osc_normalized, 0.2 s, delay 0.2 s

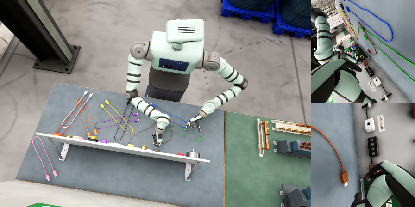R 572 -37 54, 20 -46 -87, 92 40 0, 20, tips 13 17 91, 14 62 92, 5 36 62. L 460 221 100, 94 8 -34, -9 100 -1, 61, tips 13 11 103, 13 -89 104, 5 -37 62. Base. Camera 758 -73 1290, -36 0 -93, -15 99 6

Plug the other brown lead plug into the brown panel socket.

[-0.003, 0.027, -0.035, -0.002, -0.007, -0.139, 0.50, 0.000, 0.000, 0.000, 0.000, 0.000, 0.000, 0.000, 0.000, 0.000, 0.000, 0.000, 0.000, 0.000, 0.000, 0.000, -0.50, 0.000, 0.000, 0.000, 0.000, 0.000, 0.000, 0.000, 0.000, 0.000, 0.000, 0.000, 0.000]
